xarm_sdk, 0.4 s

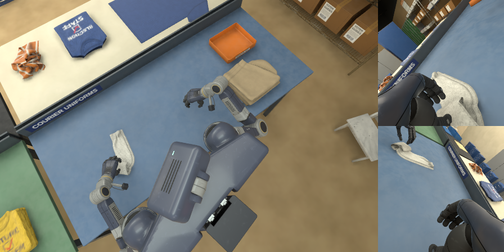R 333 -346 973, 0 0 -100, 79 61 0, 44, tips 15 17 124, 21 76 125, 4 76 125, -13 77 122, -28 79 109. L 435 169 867, 17 -15 -98, -67 71 -22, 30, tips 16 -25 124, 21 -69 125, 4 -69 125, -13 -70 122, -28 -72 109. Base. Camera 17 27 2016, 23 -24 -94, -74 -67 -1
right.set_servo_cartesian([332.5, -345.6, 973.2, -180.0, -0.2, 127.4])
right.set_gripper_position(388)
right.move_thumb(15.2, 17.3, 124.5)
right.move_index(21.2, 75.9, 125.3)
right.move_middle(4.1, 76.3, 125.4)
right.move_ring(-12.5, 76.9, 122.1)
right.move_little(-27.7, 78.6, 108.9)
left.set_servo_cartesian([434.9, 169.1, 866.8, -167.3, 1.2, -136.7])
left.set_gripper_position(261)
left.move_thumb(15.6, -24.6, 124.2)
left.move_index(20.9, -69.3, 125.2)
left.move_middle(4.3, -68.8, 125.2)
left.move_ring(-12.6, -70.1, 121.7)
left.move_little(-27.8, -71.5, 109.3)
base.move(0.0, 0.0, 0.0)

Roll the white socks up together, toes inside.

right.set_servo_cartesian([332.4, -345.8, 973.2, -180.0, -0.2, 127.4])
right.set_gripper_position(390)
right.move_thumb(15.3, 17.1, 124.5)
right.move_middle(4.1, 76.2, 125.4)
right.move_ring(-12.5, 77.1, 122.1)
right.move_little(-27.6, 78.5, 108.9)
left.set_servo_cartesian([422.6, 181.9, 866.1, -162.4, 1.1, -136.6])
left.move_thumb(15.5, -24.7, 124.2)
left.move_index(20.9, -68.3, 125.2)
left.move_middle(4.3, -68.1, 125.2)
left.move_ring(-12.6, -69.2, 121.7)
left.move_little(-27.7, -72.1, 109.0)
base.move(0.2, -0.1, 0.0)
